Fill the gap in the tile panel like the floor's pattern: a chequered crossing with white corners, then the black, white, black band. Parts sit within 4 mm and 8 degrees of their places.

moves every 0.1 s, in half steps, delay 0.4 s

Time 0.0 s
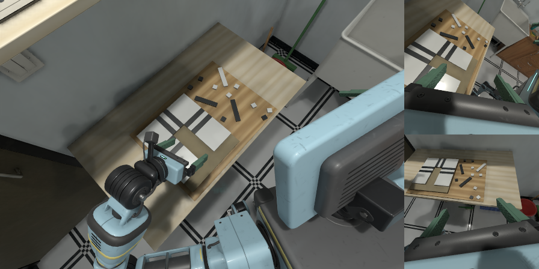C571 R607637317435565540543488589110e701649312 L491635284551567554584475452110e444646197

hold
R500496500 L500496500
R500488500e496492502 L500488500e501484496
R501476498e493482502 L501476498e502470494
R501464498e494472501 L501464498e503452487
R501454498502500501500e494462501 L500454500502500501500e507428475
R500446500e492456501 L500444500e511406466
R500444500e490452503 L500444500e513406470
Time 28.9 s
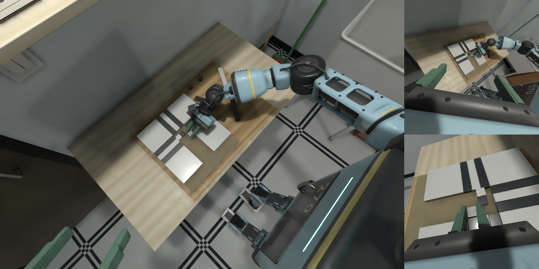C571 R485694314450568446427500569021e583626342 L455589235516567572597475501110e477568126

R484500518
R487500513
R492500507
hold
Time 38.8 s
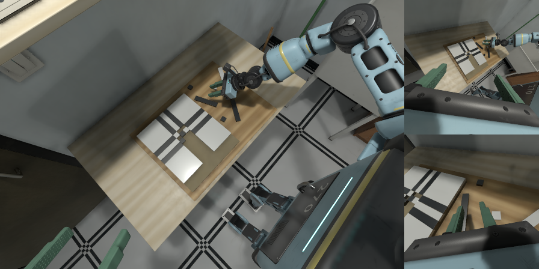C571 R510688367425564514519501598036e602594354 L455589235517567572597475501110e477568126

Re504504501
hold
R501500498e504504501
Re504502501
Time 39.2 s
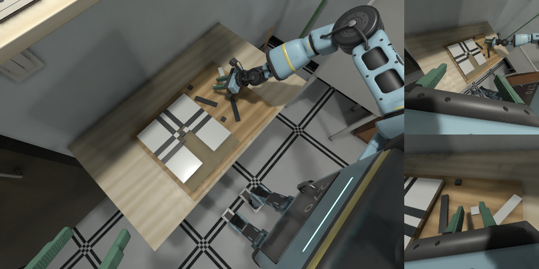C571 R516691378428564526535501594036e604595354 L455589235516567572597475501110e477568126

hold
hold
hold
hold
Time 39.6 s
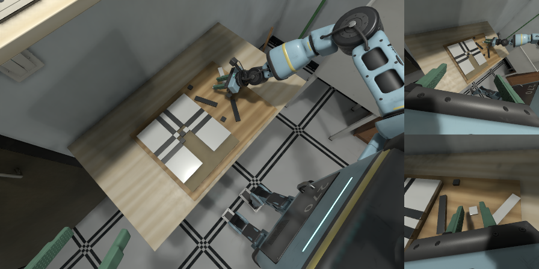C571 R516691378428564527535500594036e605596354 L455589235517567572597475501110e477568126

hold
R495512504500502500500e500518500
R489524504e498534499
R488530506e498540499
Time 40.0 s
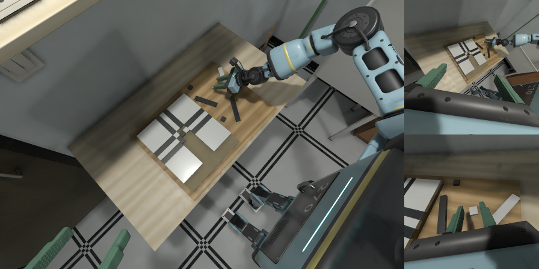C571 R516691378428564527535501594036e605596355 L455589235517567572597475501110e477568126

R489528504e500538497
R495522504e501528498
R496508502502500501478
hold
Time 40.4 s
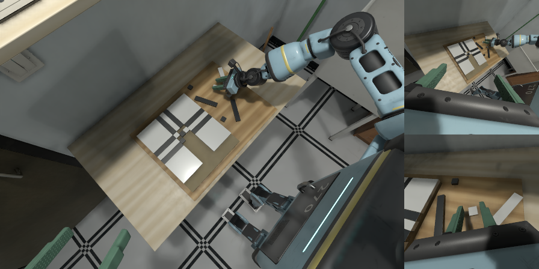C571 R515695379429564527536500593036e605602354 L455589235516567572597475501110e477568126

R500500500500500500500
hold
R500498500
R500482497500500500492
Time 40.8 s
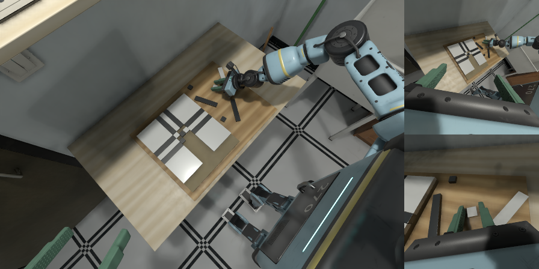C571 R514698379428564528536500593021e605606354 L455589235516567572597475501110e477568126

R496464492500496500500e510474503
R483456464500482500500
R470460431500464500500
R458464404500452500500
R452470392500446500500
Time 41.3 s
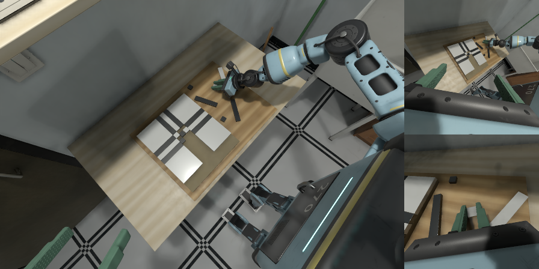C571 R514697379428564527536500593021e605604354 L455589235517567572597475501110e477568126

R450478385500442500500
R453488385500442500500
R454498386500442500500
R453506388498442499500
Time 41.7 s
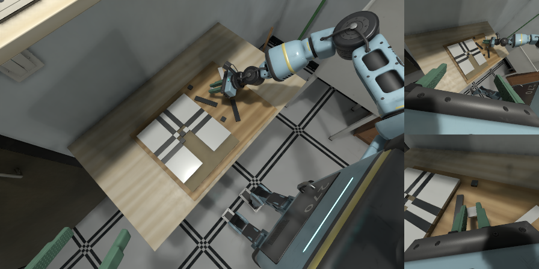C571 R508688366424564511514500599021e606599355 L455589235517567572597475501110e477568126

R455512392498444499500
R457516398499448502500
R465516412499456502500
R472514428500464500500
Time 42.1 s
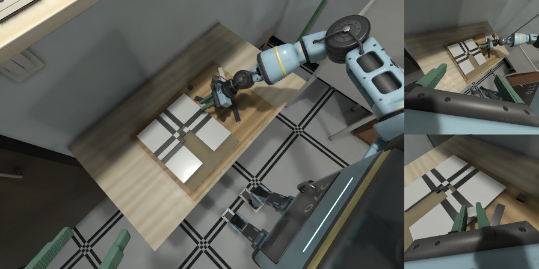C571 R497685338428564474466500594021e597605352 L455589235516567572597475501110e477568126

R481510452500476500500
R488508470500486500500
R494504485500492500500
hold
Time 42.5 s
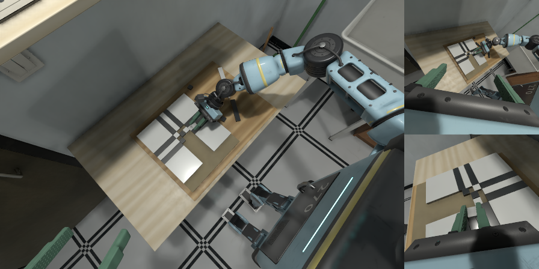C571 R489688319441564451437501578021e588613348 L455589235516567572597475501110e477568126

hold
R500500500
hold
hold
